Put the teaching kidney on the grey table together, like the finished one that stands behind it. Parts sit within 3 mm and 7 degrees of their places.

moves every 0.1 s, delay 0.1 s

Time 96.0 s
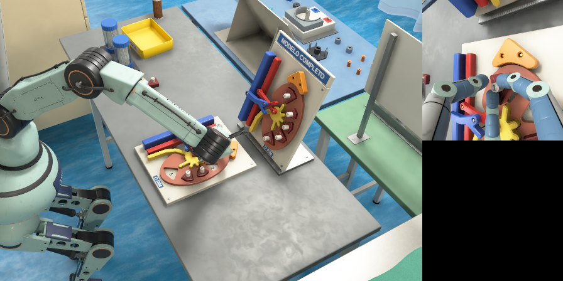C547 R508761488510571569488570430013t500485647i513507647m487507646e428684478

R500500501500501500500
hold
R500500500
R499502499499503499500i495500498
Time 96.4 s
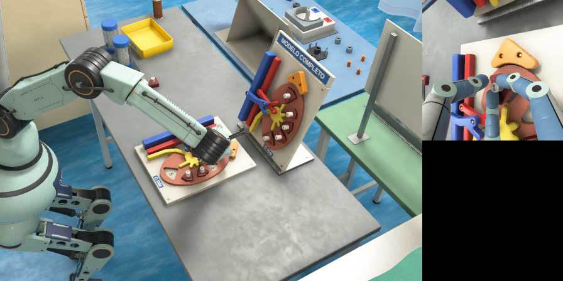C547 R508761488510571569488570430013t500485647i513507647m487507646e428683478

R497504499499506498500
R497504500499506498500m505500499
R498503500498505498500
hold
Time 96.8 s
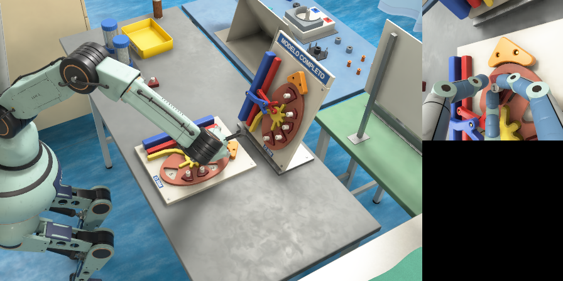C547 R507763487518572567484569429013t500485647i512507647m487508647e425679479

hold
R500501499i495499498m506499498
Ri495499498
R500500500i495499497m506499497
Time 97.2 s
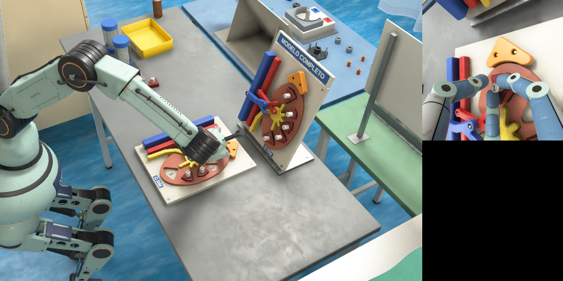C547 R507763487518573566484569429013t500485647i512507647m487507647e425679479

hold
hold
R500500501
Ri495499498
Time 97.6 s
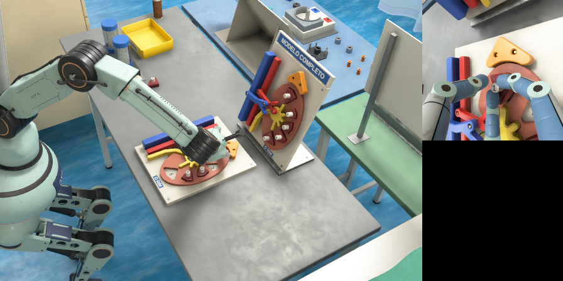C547 R507763487518573566484569429013t500485647i512507646m488507647e425679479

hold
hold
R500500500500497502500
R500500499500494503500
R501502499501495502500
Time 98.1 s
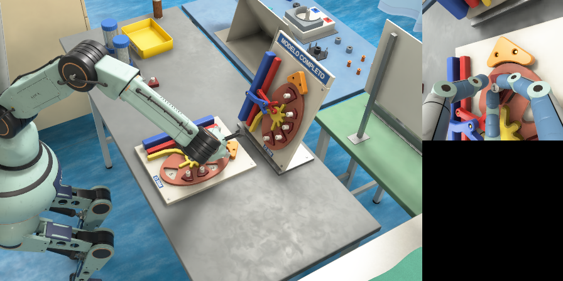C547 R507763488515573567485568429013t500485647i513507646m488507646e426681479

R500504500
R500504500500500500500
R500504500
R500505500
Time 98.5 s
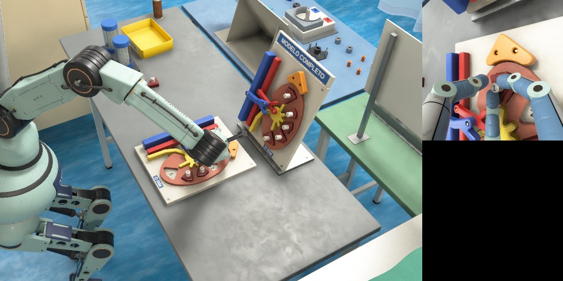C547 R507764487512573568486569429013t500485647i513507646m488507646e427682478

R500504500
R500502500
R500501500
hold
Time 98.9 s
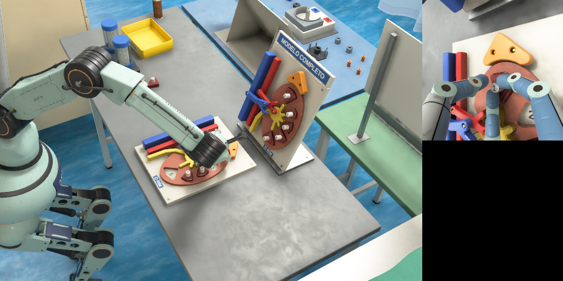C547 R507766487512573568486569429013t500485647i513507646m488507646e428683478

hold
Rt500496500i499501499m501502498
Ri500502499m500503498
Rt500496500i500502499m499503499
Ri500502500
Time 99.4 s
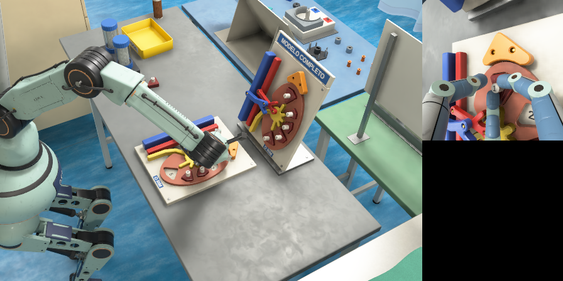C547 R507766487512573568486569429016t500483647i513508646m487508646e428683478

R500499500t500496500i504503500m496503500
R500495500i505503500m495502501
R499489501i505502500m495501501
R495481508499500500500i503501501
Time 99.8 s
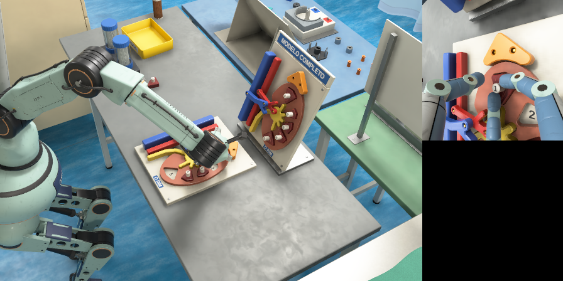C547 R507764487512573568486569429025t500478647i517511646m483512646e427682478

R490476517498500501500i502500501
R481478531497500502500
R474483541497500502500t500502500i499499500m500499500
R471487547499500499500t500501500i499499500
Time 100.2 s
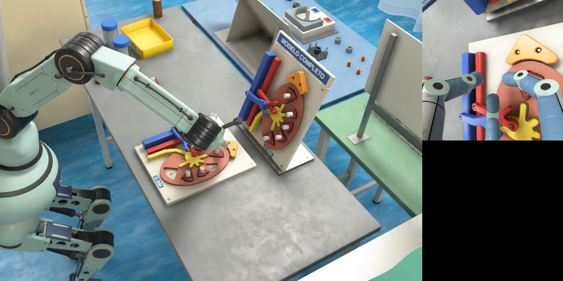C547 R501755498511575565485566426028t500478647i519512647m481511646e418670487

R469490549501502495500
R469493549502504489500
R470495547502506485500
R470497546499507484500
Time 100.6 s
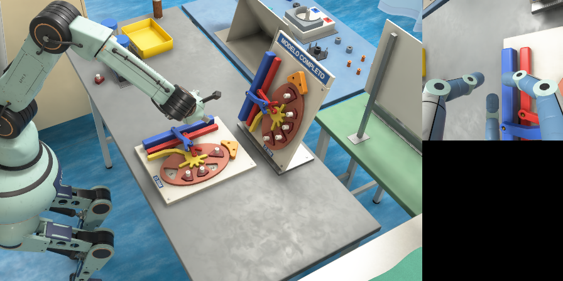C547 R490752516520573565489568427026t500479647i518511647m481510646e406659495

R471499545495507485500
R471500544492506489500
R471501544489505493500
R475502537487504500500
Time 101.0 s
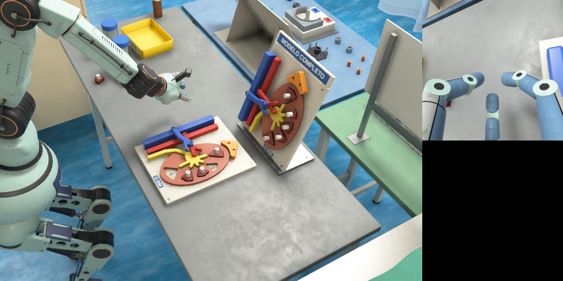C547 R477751536542571557496564424026t500479647i518511647m481510646e386649503

R479502531486502505500
R484502527487501507500
R488501523488501508500
R489502521488501511500
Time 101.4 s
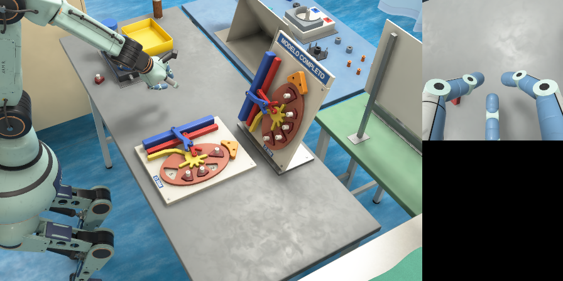C547 R467752552540583539490546412026t500479647i518511647m481510646e377647505

R486504525485500515500
R483506530482500518500
R482508534480501520500
R480510537482501520500
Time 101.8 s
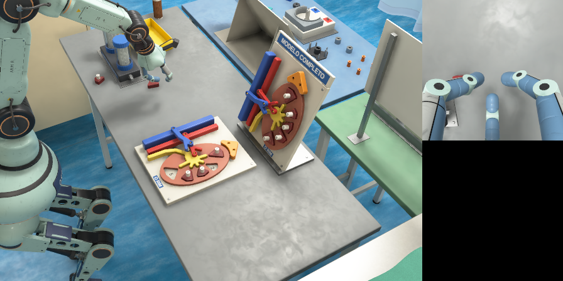C547 R461754562523595521484525405026t500479647i518511647m481510646e384649510

R482514533488500514500
R484516528493500509500
R490514517497500505500
R495512508
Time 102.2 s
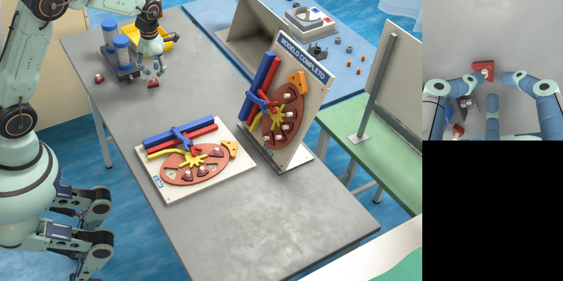C547 R453760577501600500480500402026t500479647i518511647m481510646e396657525

R498507503
R499502500
hold
hold
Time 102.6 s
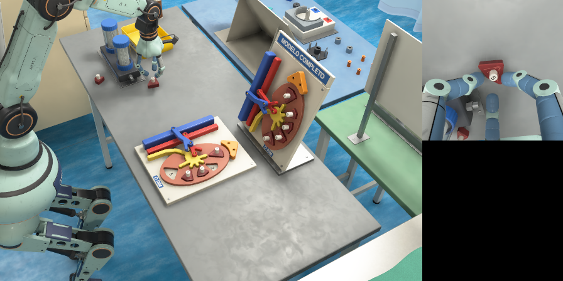C547 R452763578500600500480500402026t500479647i518511647m481510646e397658525

R501504500
R501508499
R501512499
R500514500
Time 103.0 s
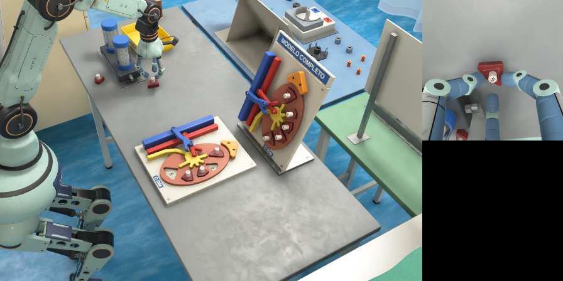C547 R452765578500600500480500402026t500479647i518511647m481510646e398658526

R500512500
R500508500t500506500i496497500m504498501
Rm508496501
Rt500506500i496497500m504498500
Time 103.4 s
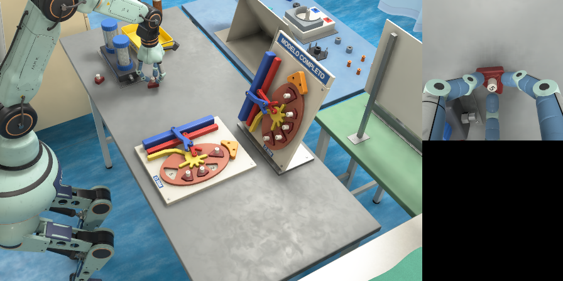C547 R452769578500600500480500402025t500480647i518510647m482510646e399659527

Rt500505500i495498500m505497500
Ri495498500m503498500
Rt500504498i495498498m506497498
Rt500508496i491495495m512493494
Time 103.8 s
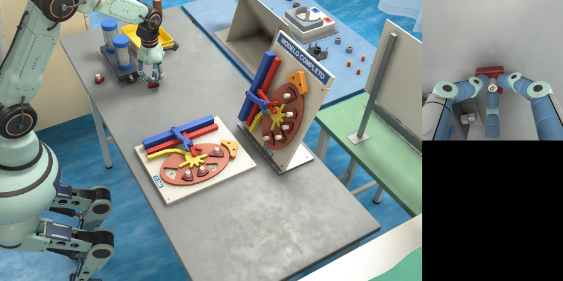C547 R452770578500600500480500402012t500487647i512507647m488507647e399659527

hold
Ri492495495m510494494
R500497500t500507496i491495494m510494493
R500494500m511494493
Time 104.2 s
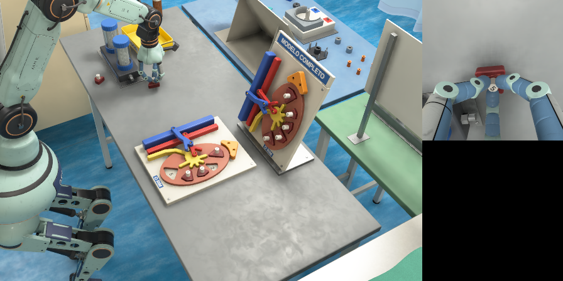C547 R452770578500600500480500402008t500488646i511506646m490506647e399659527

R500491500t500508496i490495494m511493493
R500489500i489494494m512493493
R500489500t500509496
R500491500m513493493
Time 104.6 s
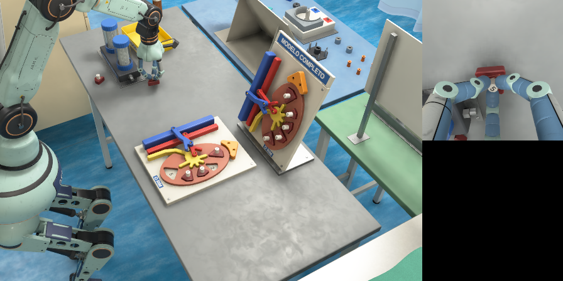C547 R452765578500600500480500402008t500488646i511506645m490506646e397658526

R500495500t500509495
Ri488493493m513492492
Rt500510495
Ri487493493m514491491
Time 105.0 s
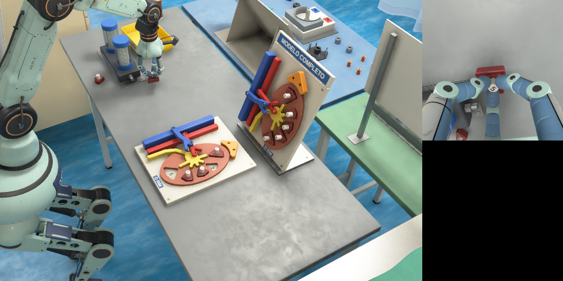C547 R452764578500600500480500402008t500489646i511506645m490506646e397658525

hold
Ri487493492
R500498499m515491491
R501493496
